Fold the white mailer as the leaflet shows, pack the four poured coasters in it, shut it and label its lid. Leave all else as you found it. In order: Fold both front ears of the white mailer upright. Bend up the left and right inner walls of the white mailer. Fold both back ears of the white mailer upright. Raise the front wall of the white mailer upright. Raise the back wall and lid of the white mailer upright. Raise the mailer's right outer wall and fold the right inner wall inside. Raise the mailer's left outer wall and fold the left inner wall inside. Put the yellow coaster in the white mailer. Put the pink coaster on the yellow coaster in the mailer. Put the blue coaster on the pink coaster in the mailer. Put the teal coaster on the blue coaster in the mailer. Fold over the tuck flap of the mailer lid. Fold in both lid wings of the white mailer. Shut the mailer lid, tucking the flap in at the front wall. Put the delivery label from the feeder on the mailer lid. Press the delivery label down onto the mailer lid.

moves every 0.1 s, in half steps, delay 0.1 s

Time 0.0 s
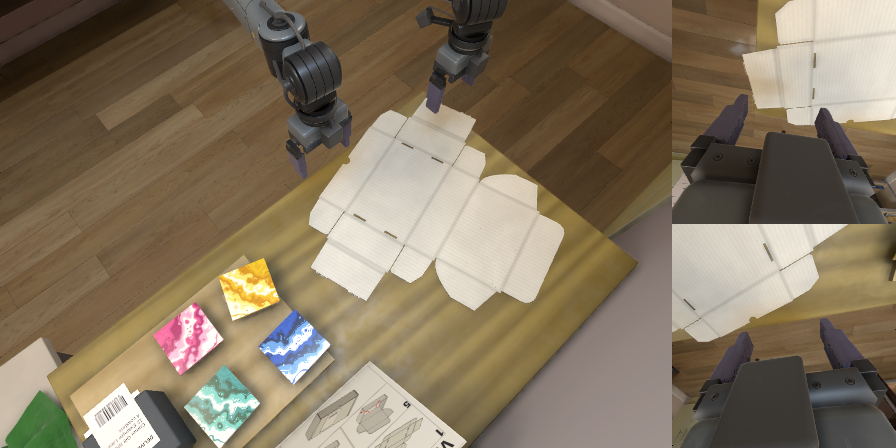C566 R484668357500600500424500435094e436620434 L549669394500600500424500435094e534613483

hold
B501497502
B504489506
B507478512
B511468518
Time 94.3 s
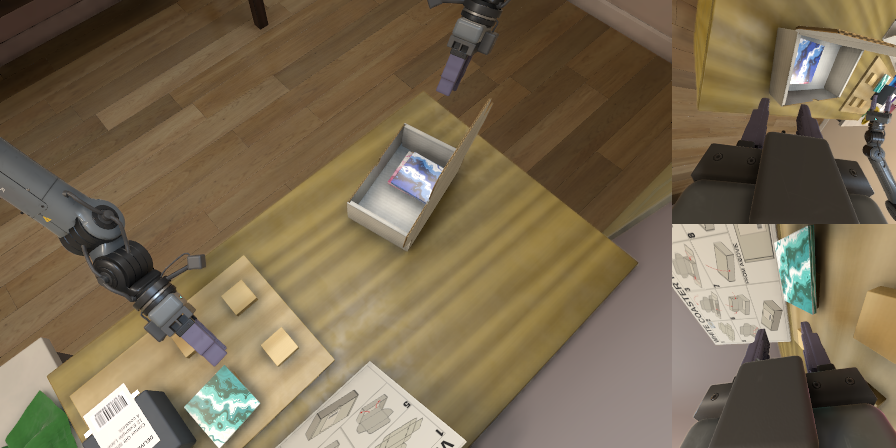C566 R440683267567541438470591528046e359592336 L546665393471585455454447429040e547583491

hold
hold
R501500498
hold
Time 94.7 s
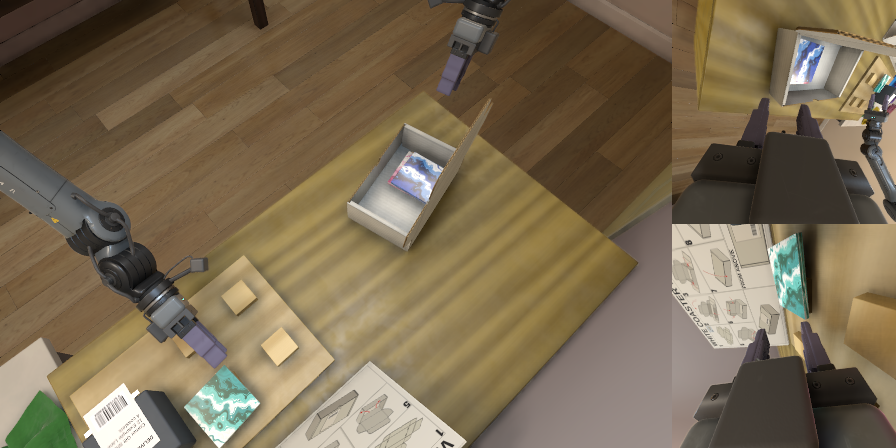C566 R440684267566541437471591528046e360593337 L547665393471585455454447429040e547583491

R498500499
R487502495500496500500
R479506489500494500500
R487524486499496502500
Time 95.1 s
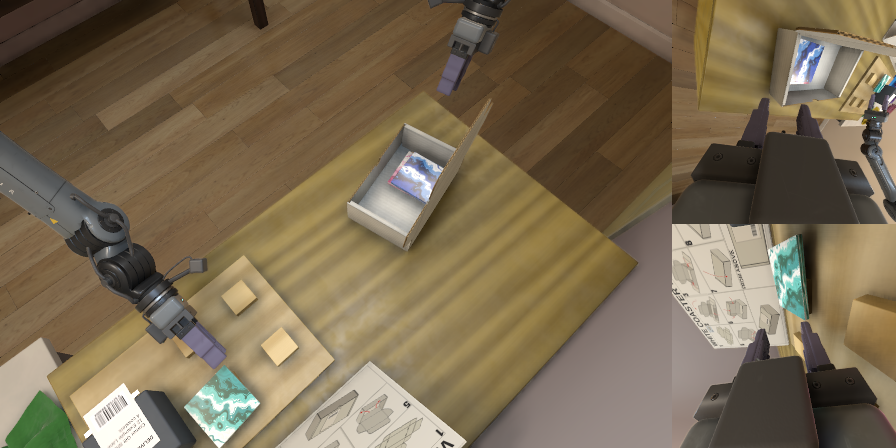C566 R439685266567541438471591528046e360592336 L547665393471585455454447429040e547583491

R505540491
R512532495
R508514493
R507506490
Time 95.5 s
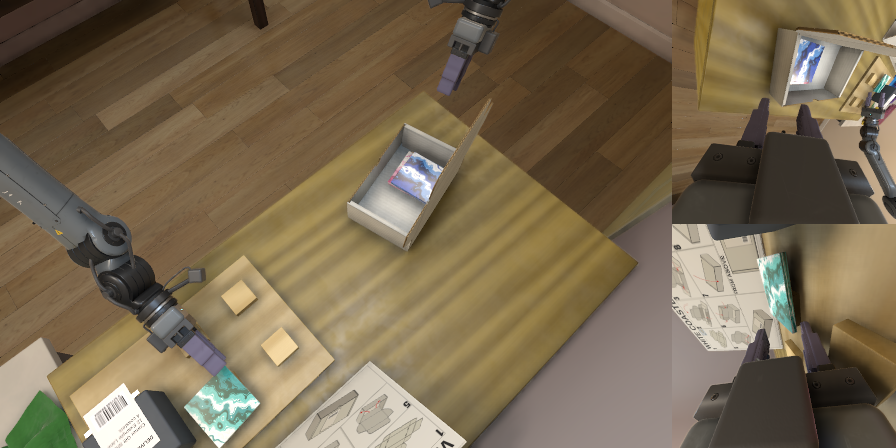C566 R438691264568541439470591527046e364596335 L547665393471585455454447429040e547583491

R512506490
R512504490
R510502494
R511502492500500500460
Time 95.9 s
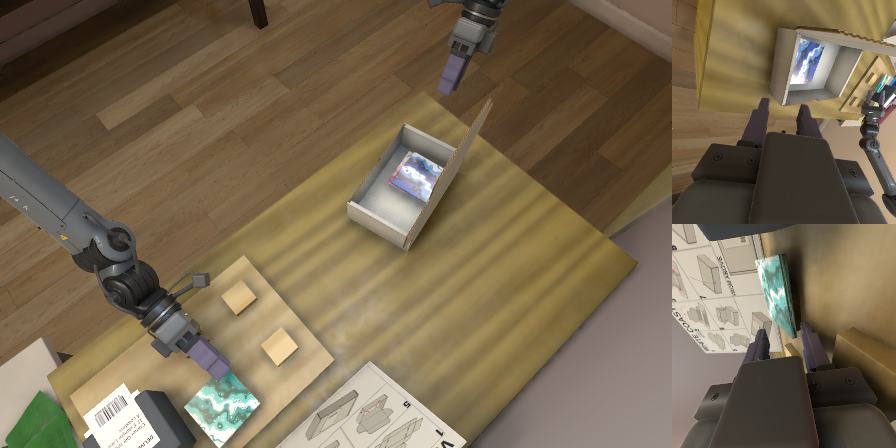C566 R440692262568541439469591527045e365597335 L546665393471585455454447429040e547583491

R510502494501500498460
R508502493499500497460
hold
R507500495498498499461
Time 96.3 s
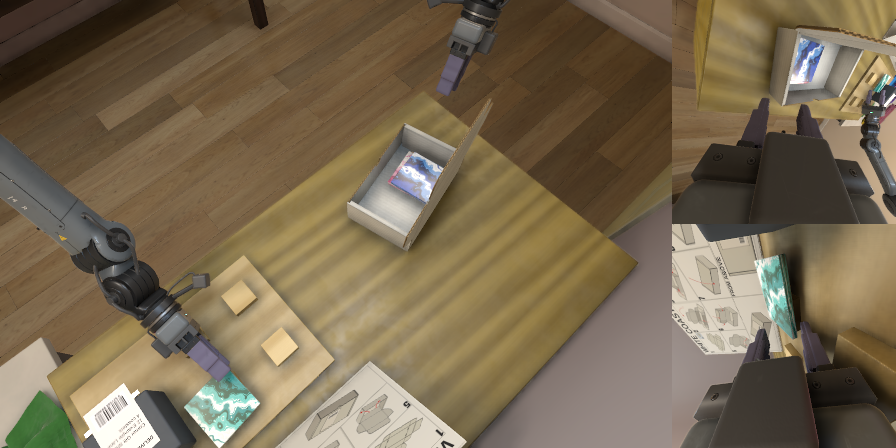C566 R440692262568542439469591528039e365597334 L546665393471585455454447429040e547583491

R500500500
R497500501500500500500
hold
hold
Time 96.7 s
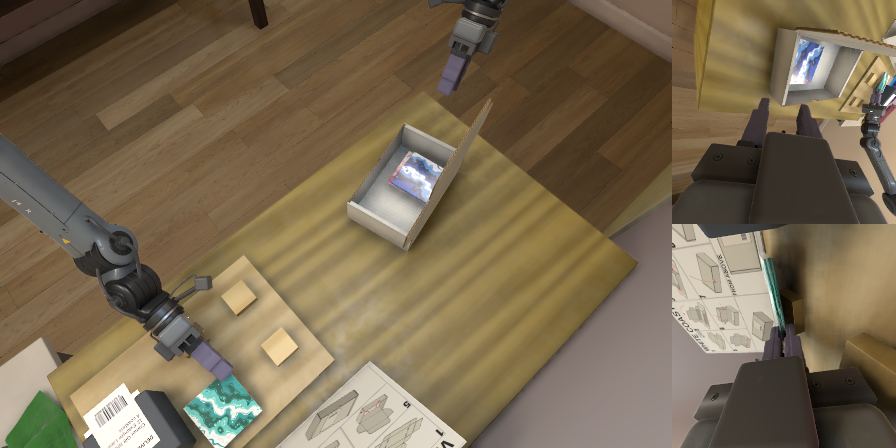C566 R441691261569540439470592527008e366598334 L547665393471585455454447429040e547583491

hold
R496476503 L509492500491512495500
R497444505e458454489 L518484500483526489500
R496422516501494503500 L521480502480530487500
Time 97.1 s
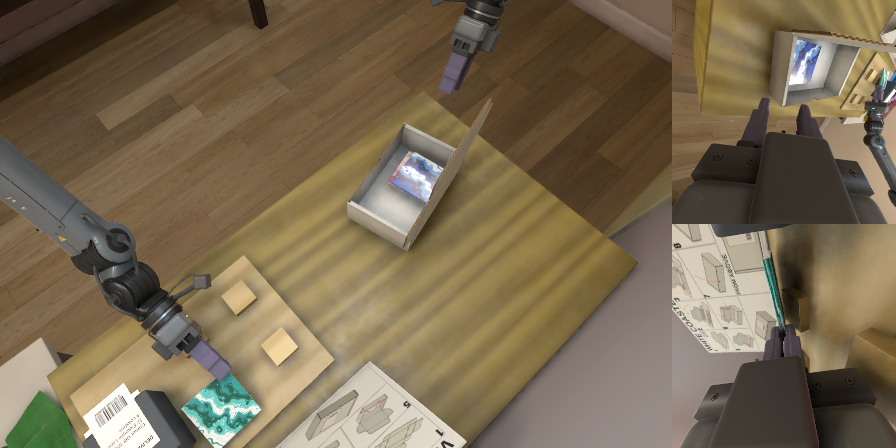C566 R441688262568541439470591527007e365597334 L548663393470583453448445435040e547583492

R508418527500484500500 L522480498478530486500
R538442556500464500500 L521480499478528486500
R570470582499442502500 L521478499480528487500
R586484595500432504500e512464416 L522478500480530487500
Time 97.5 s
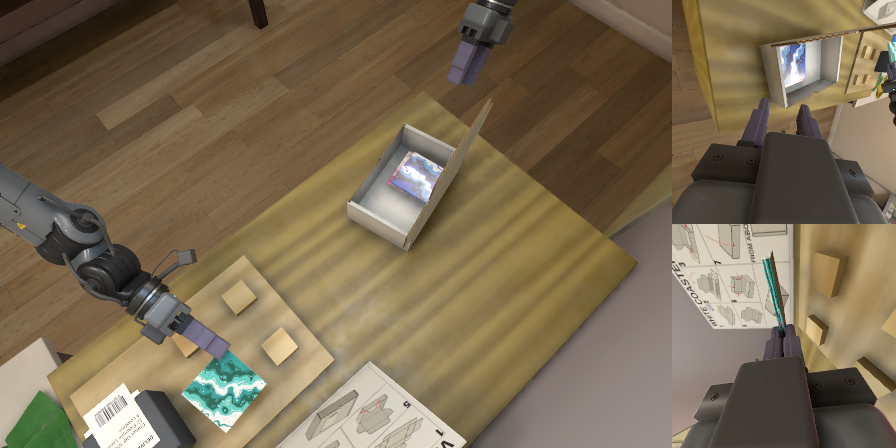C566 R446674271578542454463591521007e354583328 L552659393468579447430443458040e549579494

R587488597500430504500e525470409 L522480500480530487500
R584490598500430504500e537478411 L521480499478528486500
R580490601502428505500 L519480499478526486490
R579488600502428505500 L515480492478526486500
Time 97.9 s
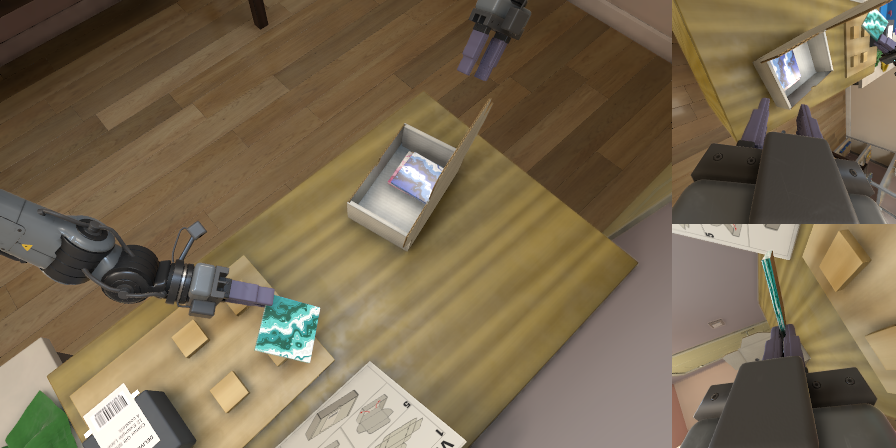C566 R465671293589545498455589499007e359577310 L557654393463573443417446484040e550577494

R578488597500430504500 L513482484475524487500
R576490596499434506500 L508484480472520488500
R575490594499438506500 L504482475470518489500
R578492593496448507500 L504482471468516488500
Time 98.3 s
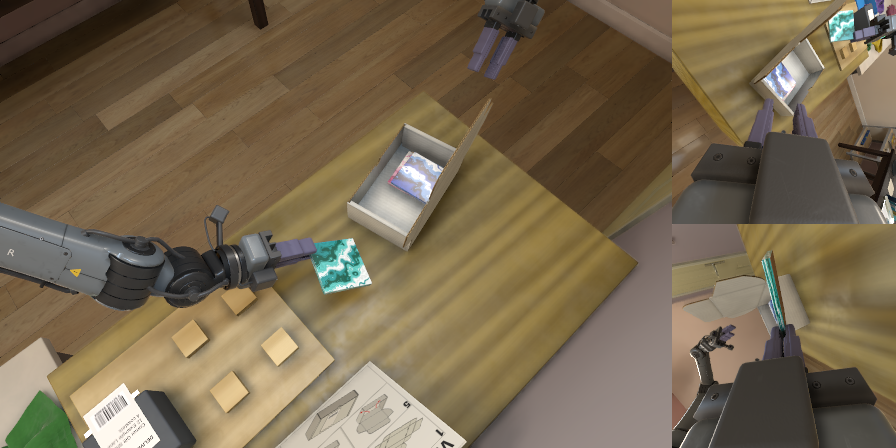C566 R482669314577549541457587476007e373579297 L559650389460565435412454509030e551576493

R582496590494458508500 L503482468466516487500
R581504592495466506500 L501484469468516488500
R578512588495472504500 L501484469468516488500
R575522589498478504500 L501482469468516488500
